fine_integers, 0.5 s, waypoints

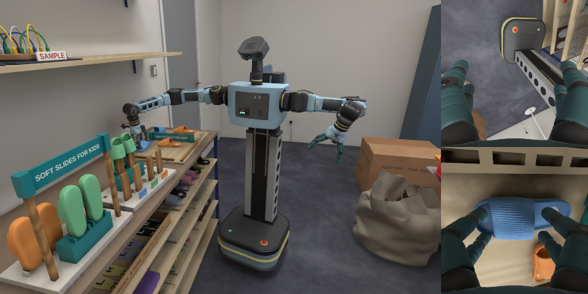R 375 -599 53, -24 -8 -97, -91 -31 26, 68, tips 18 -42 131, 19 42 131, -19 42 131, -19 -42 131. L 242 413 138, -13 -37 -92, 6 -93 36, 112, tips 19 66 131, 19 -66 131, -19 -66 131, -19 66 131. Base. Camera 1410 537 594, -81 -46 -37, -49 87 -2
37512,-59852,5321,23805,-17002,-2265,6780,1846,-4214,13099,1857,4187,13090,-1857,4196,13123,-1857,-4191,13119,24220,41323,13764,27603,540,-2036,11170,1856,6610,13104,1857,-6607,13105,-1857,-6607,13105,-1857,6614,13102,0,0,0

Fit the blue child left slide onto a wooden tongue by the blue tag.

37510,-59853,5146,23798,-16982,-2309,3650,1846,-3197,13072,1857,3169,13068,-1857,3180,13099,-1857,-3118,13088,24233,41293,13774,27612,543,-2045,11170,1856,6610,13104,1857,-6607,13105,-1857,-6607,13105,-1857,6614,13101,10,5,-2
